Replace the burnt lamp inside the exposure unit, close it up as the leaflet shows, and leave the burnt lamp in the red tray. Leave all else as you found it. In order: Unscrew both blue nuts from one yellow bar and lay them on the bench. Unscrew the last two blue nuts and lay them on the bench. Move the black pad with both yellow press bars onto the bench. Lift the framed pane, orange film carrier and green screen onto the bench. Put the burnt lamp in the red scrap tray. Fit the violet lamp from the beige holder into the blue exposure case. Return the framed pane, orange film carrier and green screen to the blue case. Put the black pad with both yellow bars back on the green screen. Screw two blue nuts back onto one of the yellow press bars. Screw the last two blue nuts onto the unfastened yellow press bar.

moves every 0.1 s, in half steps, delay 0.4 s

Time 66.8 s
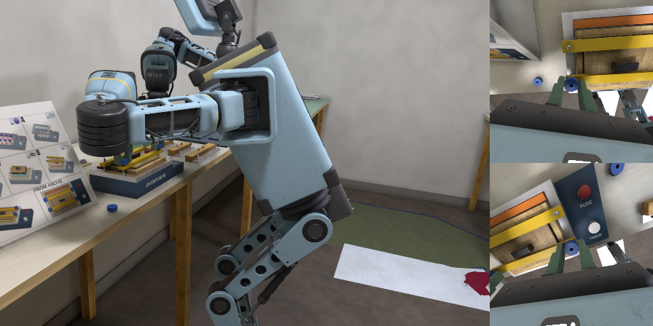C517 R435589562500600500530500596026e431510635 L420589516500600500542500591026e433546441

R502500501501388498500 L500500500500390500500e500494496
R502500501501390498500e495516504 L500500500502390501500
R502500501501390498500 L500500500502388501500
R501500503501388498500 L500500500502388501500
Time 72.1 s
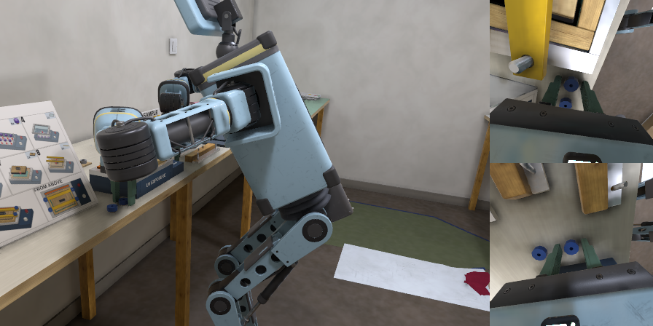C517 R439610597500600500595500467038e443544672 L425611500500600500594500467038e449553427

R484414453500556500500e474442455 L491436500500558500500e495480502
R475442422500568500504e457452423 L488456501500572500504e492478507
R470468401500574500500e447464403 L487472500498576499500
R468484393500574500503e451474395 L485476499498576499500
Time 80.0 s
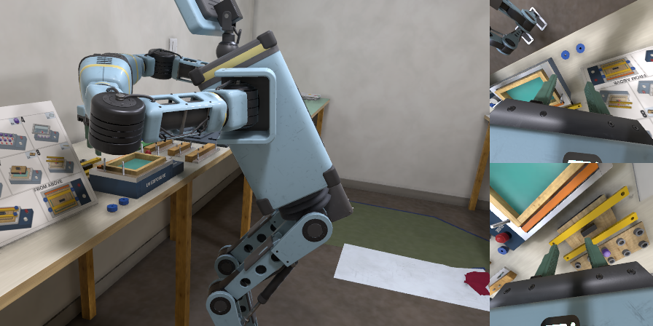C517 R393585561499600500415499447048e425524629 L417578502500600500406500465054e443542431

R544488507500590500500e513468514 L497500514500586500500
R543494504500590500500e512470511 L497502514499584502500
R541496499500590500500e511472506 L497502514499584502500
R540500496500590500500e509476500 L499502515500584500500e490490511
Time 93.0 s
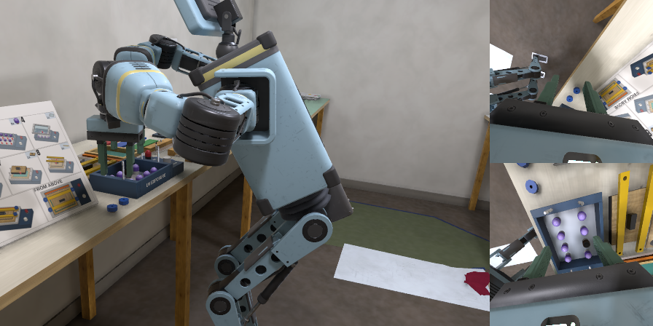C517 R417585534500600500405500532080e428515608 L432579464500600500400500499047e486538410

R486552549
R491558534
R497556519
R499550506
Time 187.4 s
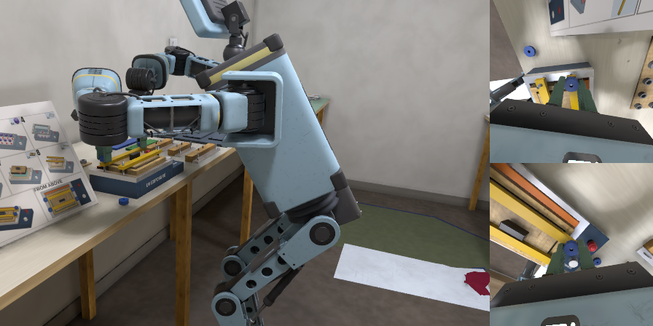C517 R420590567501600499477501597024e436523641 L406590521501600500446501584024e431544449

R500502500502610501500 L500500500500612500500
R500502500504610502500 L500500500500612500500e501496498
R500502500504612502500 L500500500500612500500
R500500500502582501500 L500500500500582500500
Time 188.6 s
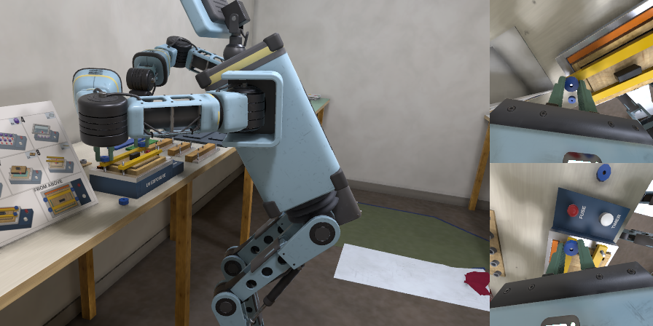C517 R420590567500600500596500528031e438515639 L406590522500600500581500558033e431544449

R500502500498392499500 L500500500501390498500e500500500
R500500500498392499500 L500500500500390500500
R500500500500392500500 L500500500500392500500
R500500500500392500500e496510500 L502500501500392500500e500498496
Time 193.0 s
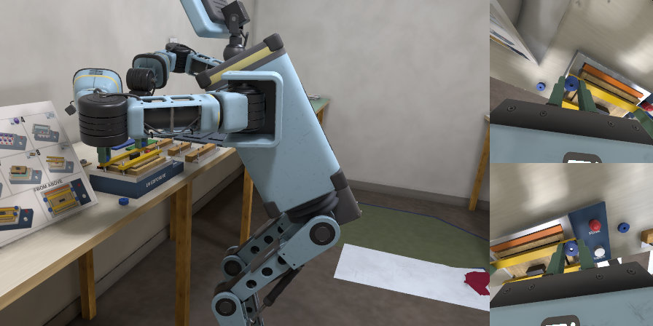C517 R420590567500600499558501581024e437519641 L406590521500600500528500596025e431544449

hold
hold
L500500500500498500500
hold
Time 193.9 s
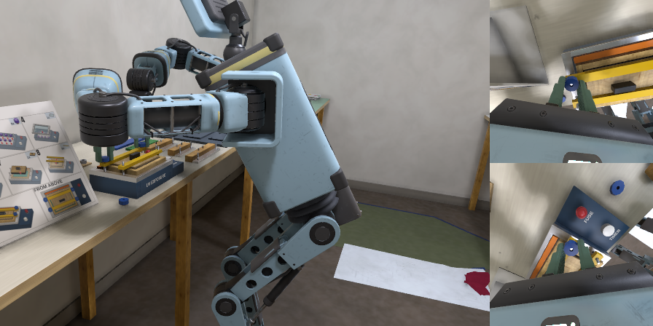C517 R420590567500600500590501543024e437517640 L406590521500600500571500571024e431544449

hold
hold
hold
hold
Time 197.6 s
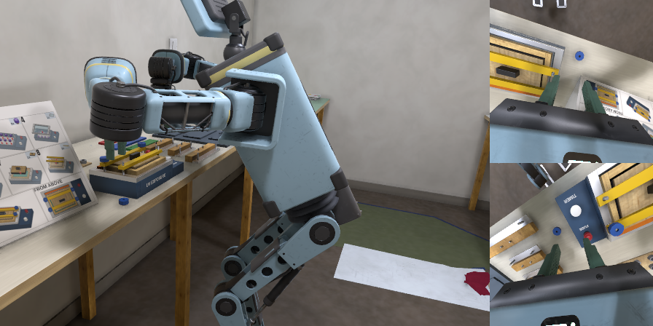C517 R433581587500600499459499409044e445530664 L419582506500600500490500401044e443537433

R511508517500408500500 L511504488500408500500
R513512518500408500500 L511508488500410500500
R512518520500408500500 L511516488501414498500
R510532516500420500500e510524514 L507534490501436498500
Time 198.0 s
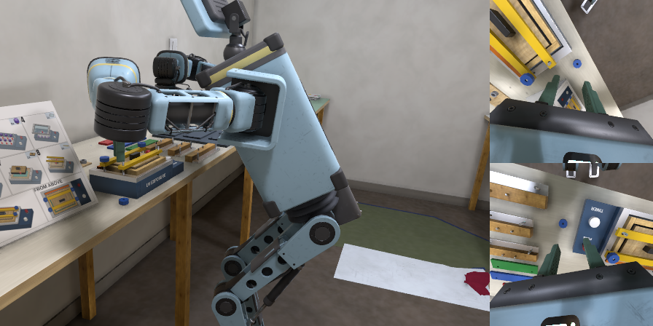C517 R435582592500600499528499404044e448532668 L422583503500600500556500417044e447535430

R508548511500440500500e508526511 L503554495500470500500e508518493
R503558506502464501500e503530506 L501564498
R501560503500486500500e502532501 L500562500
R502552501 L500552500
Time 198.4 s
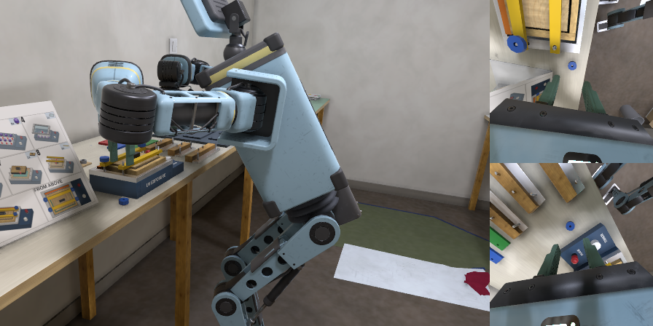C517 R438588596500600499585500447044e451537672 L425589500501600500594499467044e449537427

R500534500 L500534500
R500520500 L500520500
R500512500 L500512500
L500506500
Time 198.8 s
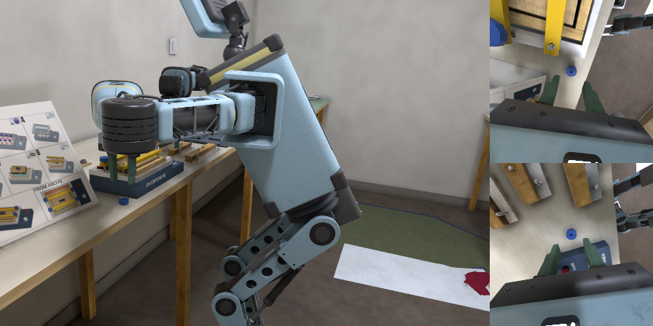C517 R439599596500600499590500457044e451544672 L425600500501600500595499468044e450542427

R500502500
hold
hold
R500516500500500500495 L502516501500500500495
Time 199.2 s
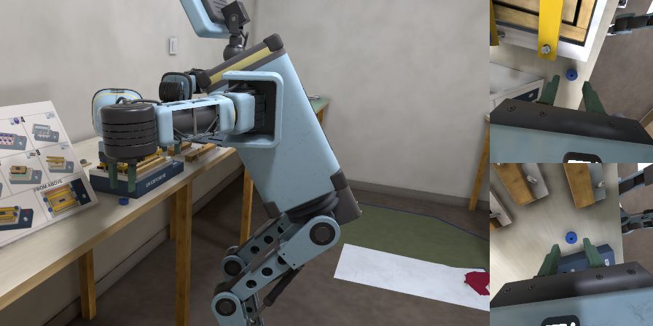C517 R439602596500600499590500457044e451546672 L425603500500600500595499467044e450544427

R500532500503500499494 L502534501500500500494
R500538500 L502540501
R500536500500500500500 L500536500
R500528500 L500526500
R502518501 L499516502
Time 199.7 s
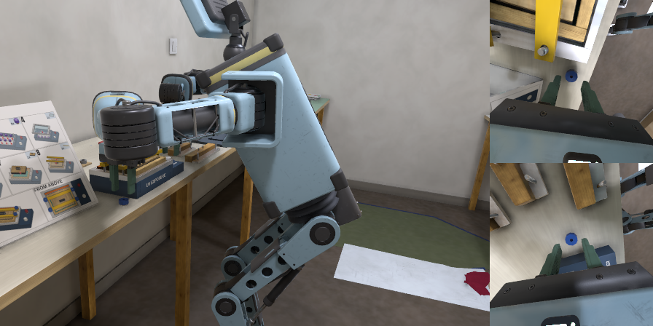C517 R439606596500600500590500457038e451548672 L425607500501600500595499467038e450545427

L500508500
hold
R500500500
R500500500500500500482 L500500500500500500482
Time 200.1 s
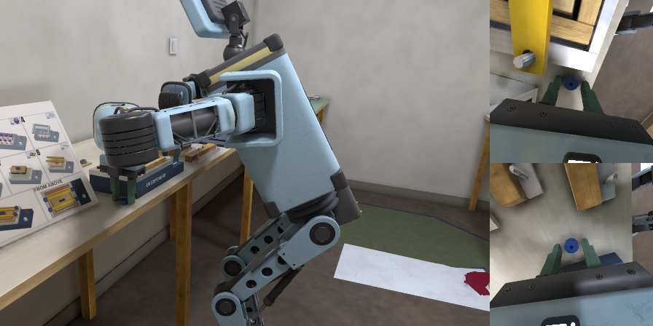C517 R439612596500600500590500457038e451552672 L425613500501600500595499467038e449548428

hold
hold
hold
hold
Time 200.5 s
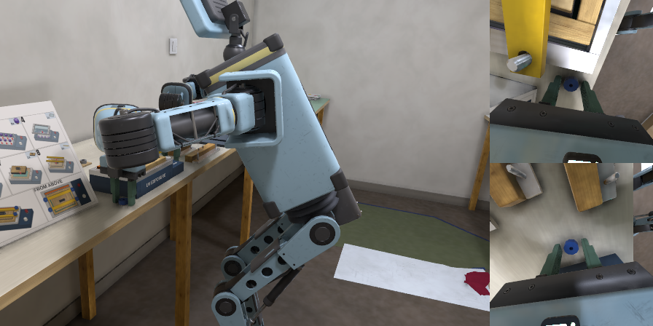C517 R439612596500600500590500457034e451552672 L425613500500600500595500467034e450548428

R500500500500500500492 L500500500500500500492
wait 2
R500478500500496500500 L500484500500496500500
R500454500500492500500 L500464500500494500500e501480498
R500432500500490500500 L500446500500492500500e500472500
R498418499500488500500 L502436501500490500500e500472500
R499412497500486500500 L502428501500488500500e501470498
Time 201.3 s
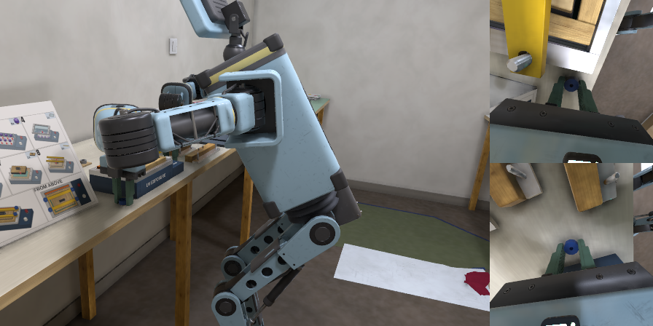C517 R439610596500600500591500458026e451551672 L425612500501600500595499469026e450548427

R498414490500486500500 L500424500500488500500
R497426467501486498500 L500424500500488500500
R494442443501486498500 L499428506500490500500
R490466425500488500500e453472426 L491446527500492500500
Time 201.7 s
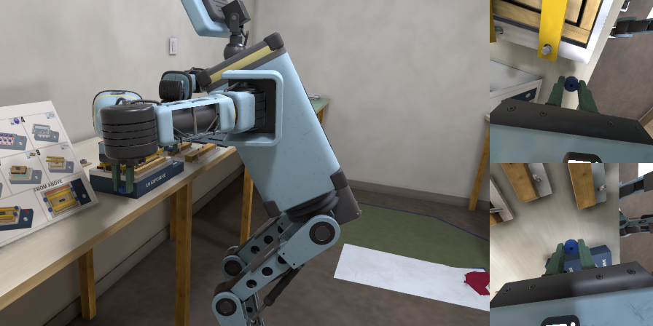C517 R439596596500600500594500465026e451541672 L425600500500600500597500475026e450541427

R488488415500490500500e453482417 L484466548501494498500e455474540
R487498412500490500500e456490412 L483482559e453482548
R487500412499492502500 L483494559e454490548
R491502426499494502500 L488506545
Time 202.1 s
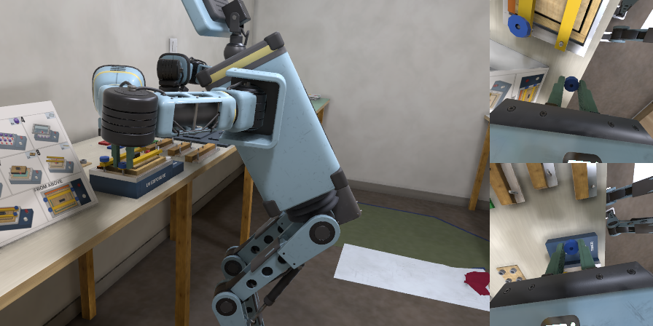C517 R437580585500600500597500476026e443533661 L424583503500600500599500484026e447536429

R494504443499496502500 L492510528
R496510469 L495510513
R499516488498498499500 L497512505
R499512497 L499510502
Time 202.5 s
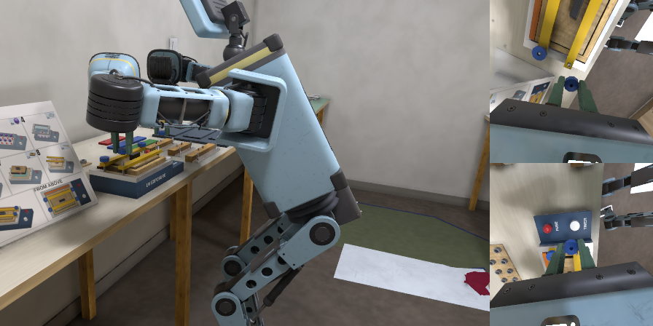C517 R435580568500600501598500482026e435532642 L421581514501600500599499485026e438533440

R500508500
L501502498
hold
hold
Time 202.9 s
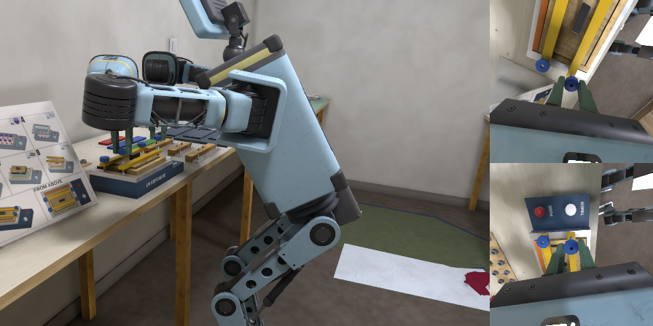C517 R434582562500600500599500484026e434533638 L420583516500600500599500485026e437534441

hold
R500508500 L500508500
R500514500 L500514500
R501516498 L500516500
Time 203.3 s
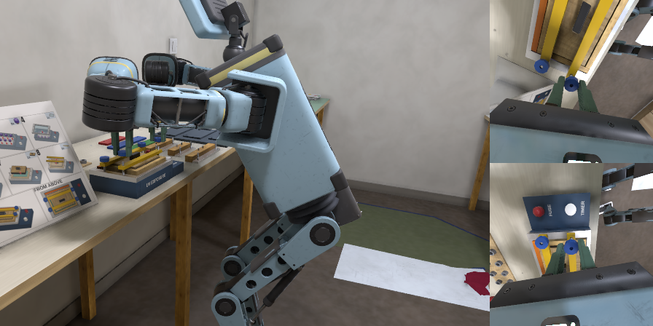C517 R434583562500600500599500484026e434533638 L420584516500600500599500485026e437534441

R500514500 L501514498
R500512500 L501514498
R500512500 L500512500
R500512500 L500512500
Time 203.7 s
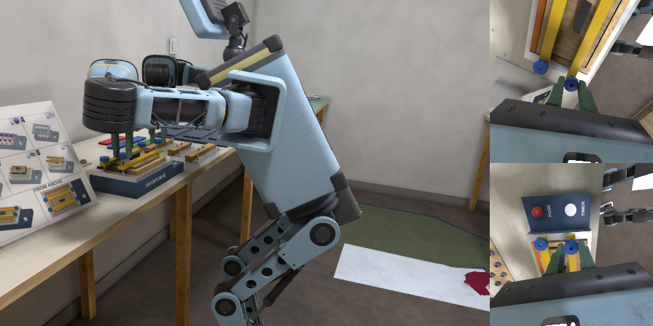C517 R435586562500600500599500484026e433535638 L420587516500600500599500485026e437535441

R500512500 L500512500
hold
hold
R500506500500550500500e502490501 L501504498499548502500
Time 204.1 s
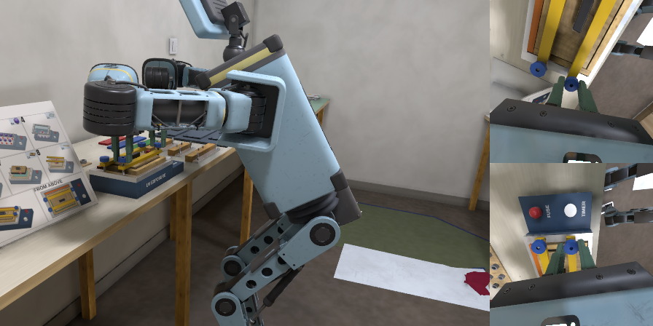C517 R434588562500600500599500484026e433537638 L420589516500600500599500485026e437537440

R500506500502600501500 L501506498499598502500
R500506500502614501500 L501506498497614501500
R500506500500616500500 L501506498497616501500
R500506500500618500500 L501506498500618500500e501506498
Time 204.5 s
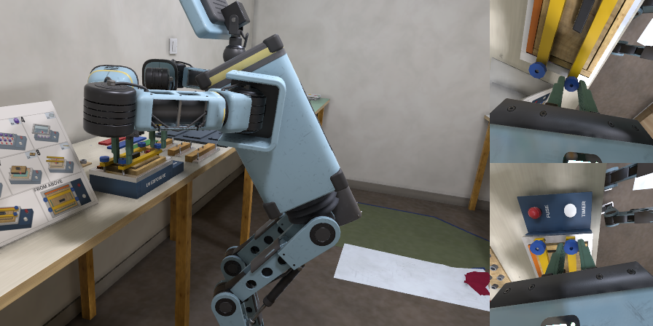C517 R435588562500600500591500459026e433536638 L420589516500600500592500461026e437537440

R500506500502616501500 L503506499498618499500
R500506500502616501500e501486498 L503506499497616501500
R500506500502618501500 L501506498500616500500
R500506500501618503500 L501506498498618499500e500500500
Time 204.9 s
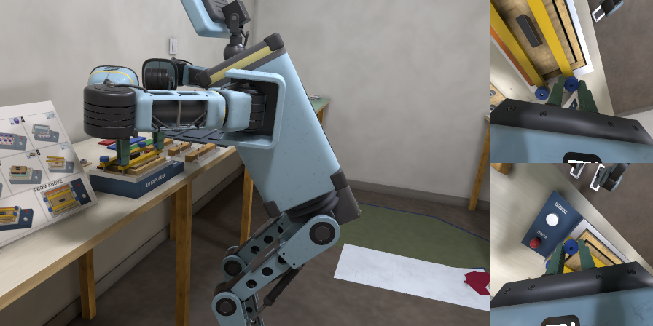C517 R435588562501600500537500407026e434535639 L420589516500600500538500408026e437538440

R500506500502616501500 L501506498497618501500
R500506500502616501500 L502506496497618501500
R500506500502616501500 L502506496497618501500
R500506500500616500500 L502506496497616501500e500500500
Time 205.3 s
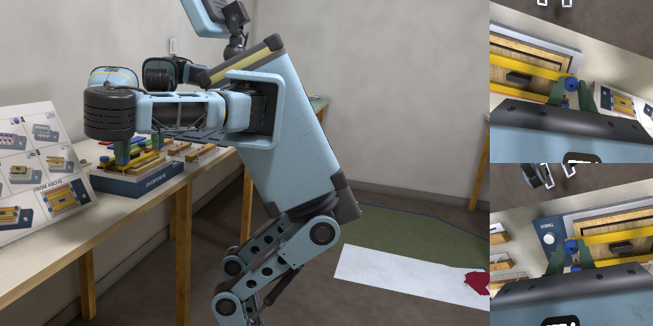C517 R435588562500600499451500413026e434532639 L420590516500600500453500412026e436539441

R500506500500618500500 L502506496497616501500
R500506500502618501500e501488498 L502506496497618501500
R500506500502616501500 L502506496497618501500
R500506500502616501500e502484496 L501506498497616501500
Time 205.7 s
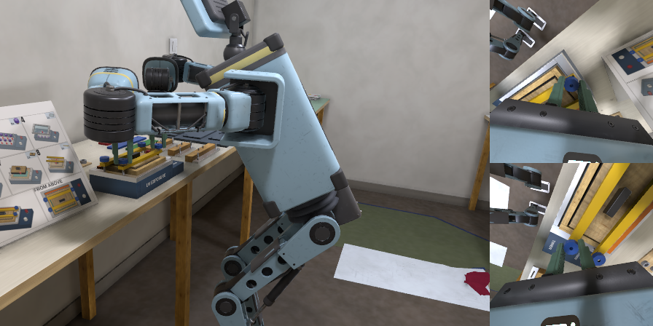C517 R435588562500600499402500482025e434530639 L420590517500600501402500481026e436539441

R498506499502618501500 L499506497499616502500
R498506499502618501500 L499506497499618502500e502502496
R498506499502616501500 L499506497499618502500
R500506500502616501500 L499506497499616502500
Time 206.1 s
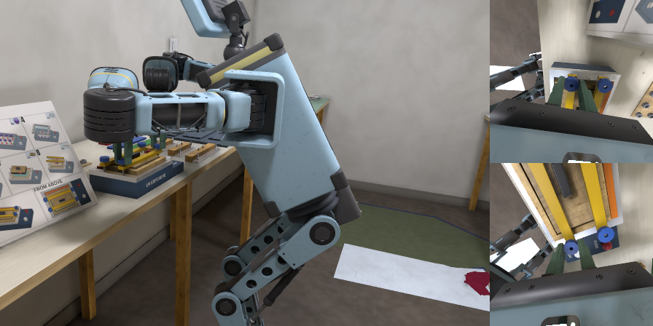C517 R435588562500600499424500565025e434527638 L420590517500600500423500564026e436540441

R500506500502618501500e502482496 L499506497499616502500e501500498
R500506500502618501500 L499506497499618502500
R500506500502616501500 L499504497497618501500
R499506502502616501500 L501504498497618501500
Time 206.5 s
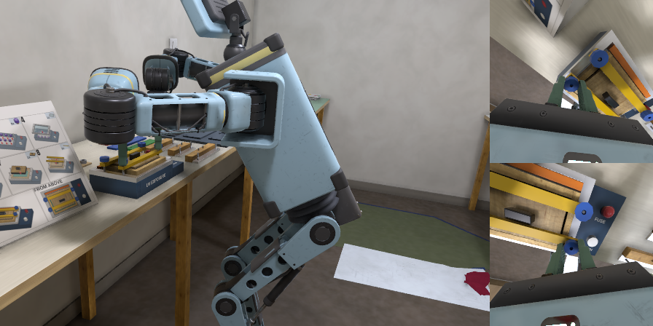C517 R435589562500600499514500599025e435525638 L420590516500600500512500599026e436541441

R499506502502608501500e503478495 L501504498497608501500e499500497
R499506502502568501500 L501504498498568499500
hold
hold
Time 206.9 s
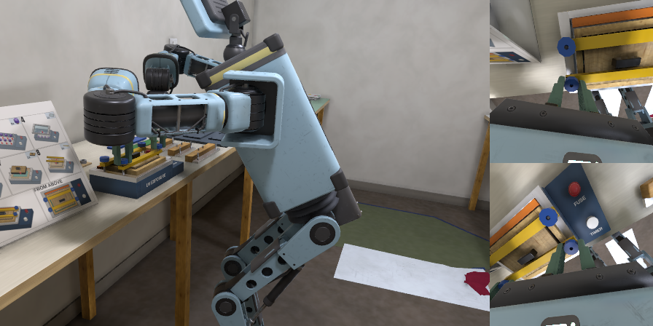C517 R435589562500600500579500561025e436521638 L420590516500600500578500562026e436542441

L501504498500502500500
hold
hold
R500500500500500500500 L500500500
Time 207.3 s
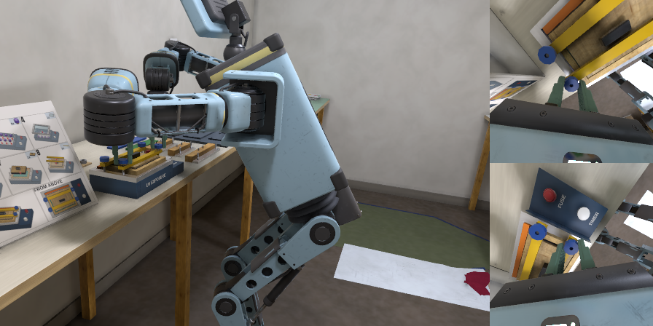C517 R435589562500600500594500535025e436519637 L420590516500600500593500536026e436541441

hold
hold
hold
R500502500501454498515 L500502500500452500514
R500504500501406498508 L501504498500404500507
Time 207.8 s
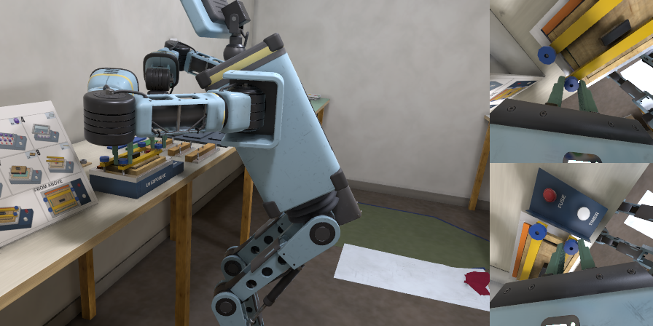C517 R435589562500600500594501535025e436519637 L420590516500600500593500536026e436541441

R500506500501390498500 L501504498501390498500e501498503
R500506500501388498500 L500502500501390498500
R500506500501388498500 L499500502500388500500
R500506500501388498500 L500502500500388500500e498494504
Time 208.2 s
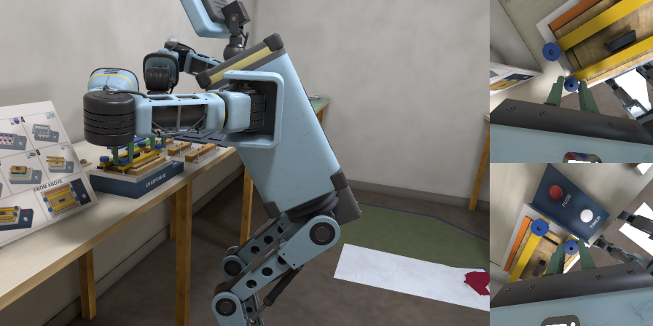C517 R435589562500600500576500565025e436521637 L420590516500600500575500566035e436542441

R500504500498388499500e499512502 L498500499501390498500
R500498500498388499500 L500500500501390498500
R500498500500388500500 L500500500500388500500
R500500500500388500500 L500500500500388500500e500494500
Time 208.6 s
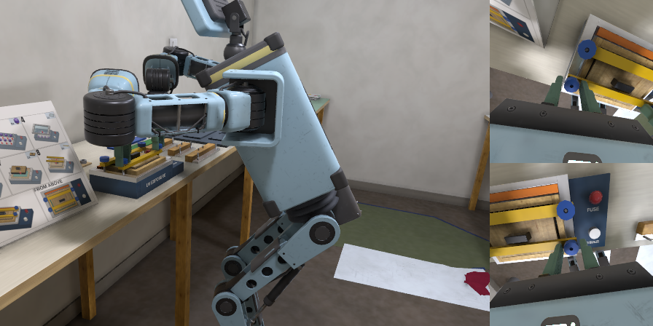C517 R435590562500600500491500600033e435525638 L420590516500600500489500599033e436541441

R500502500501388498500 L500500500501388498500
R500500500501390498500 L500500500501388498500
R500500500498390499500e499508502 L500500500500390500500e500496500
R500500500498388499500 L500500500500390500500
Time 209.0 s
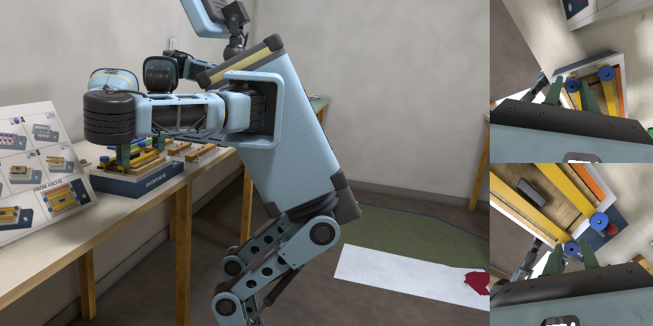C517 R435589562500600500425500566033e434528638 L420590516500600500424500565033e436540441

R500500500500388500500 L500500500500388500500
R500500500500388500500 L500500500501388498500e500498500
R500500500501388498500 L500500500501390498500
R500500500501390498500e499506502 L500500500500388500500
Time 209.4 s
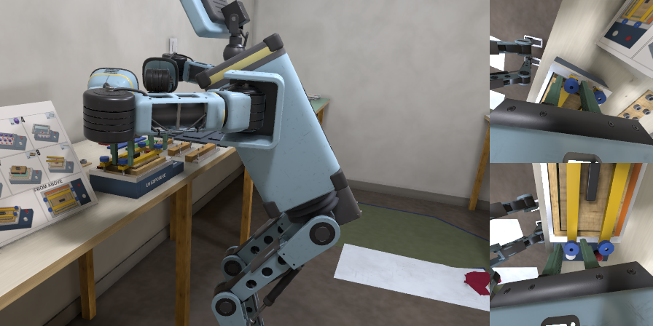C517 R435589562500600499401500487033e434530639 L420590516500600500401500486033e436540441

R500500500500390500500 L500500500500388500500
R500502500498388499500 L500500500500390500500e500492500
R501502498499388497500 L500502500501388498500
R500500500501390498500e498504495 L500500500502388501500
